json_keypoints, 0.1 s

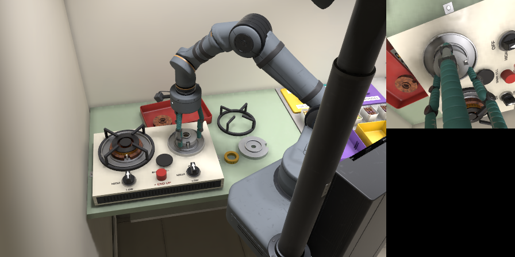R 516 64 100, 0 0 -100, -100 -3 0, 74. Base. Camera -287 565 987, 62 -41 -67, -54 -84 1
{"arm": {"points": [515.8, 65.0, 219.9, 562.8, 65.7, 100.0, 469.1, 63.1, 99.8]}, "base": [0.0, 0.0, 0.000]}

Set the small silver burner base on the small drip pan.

{"arm": {"points": [515.6, 64.8, 210.9, 558.3, 65.5, 91.0, 473.6, 63.2, 90.7]}, "base": [0.0, -0.1, 0.000]}
